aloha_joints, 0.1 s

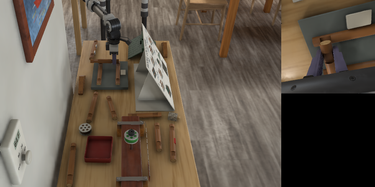R joints 33 82 -92 67 84 -85 -60, 873 15 54, 1 0 -100, 100 9 1, 23. Torso joints 682. Base. Camera 2453 208 1094, -78 -2 -63, -5 100 3
[0.571, 1.437, -1.611, 1.177, 1.460, -1.477, -1.048, 0.21, 0.682, 0.000, 0.000, 0.000]

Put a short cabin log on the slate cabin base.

[0.569, 1.421, -1.616, 1.170, 1.448, -1.465, -1.050, 0.00, 0.682, 0.000, 0.000, 0.000]
